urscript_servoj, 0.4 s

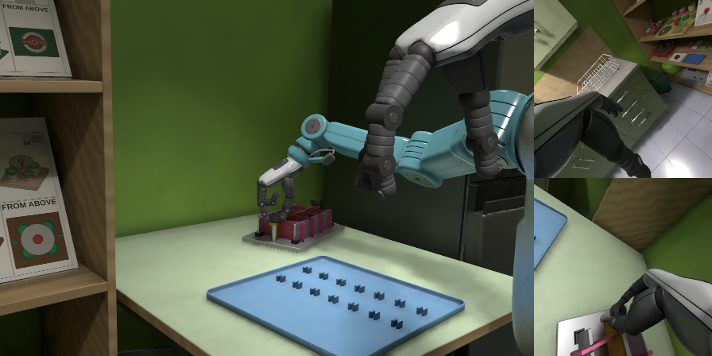R joints -43 52 87 58 88 -75 -51, 135 -793 74, 0 0 -100, 92 -38 0, 12, tips 15 27 125, 16 64 126, 7 43 72. L joints 110 6 -57 90 56 -115 67, 542 5 338, -1 0 -100, -100 0 1, 96, tips 15 12 123, 21 -106 124, 4 -106 125. Torso joints 192. Base. Camera 857 269 400, -54 -82 -18, -84 54 3
servoj([-0.7529, 0.9137, 1.5270, 1.0108, 1.5398, -1.3103, -0.8867]) # right
rq_move(223) # right
set_thumb([0.015, 0.027, 0.125]) # right
set_index([0.016, 0.064, 0.126]) # right
set_middle([0.007, 0.043, 0.072]) # right
servoj([1.9194, 0.1084, -0.9985, 1.5754, 0.9851, -2.0125, 1.1734]) # left
rq_move(0) # left
set_thumb([0.015, 0.012, 0.123]) # left
set_index([0.021, -0.106, 0.124]) # left
set_middle([0.004, -0.106, 0.125]) # left
set_torso([0.192])
set_base([0.000, 0.000, 0.0000])

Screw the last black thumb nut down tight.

servoj([-0.7534, 0.9133, 1.5265, 1.0121, 1.5391, -1.3102, -0.8849]) # right
rq_move(210) # right
set_thumb([0.007, 0.024, 0.124]) # right
set_index([0.024, 0.067, 0.126]) # right
set_middle([0.007, 0.043, 0.071]) # right
set_base([0.000, 0.000, -0.0003])
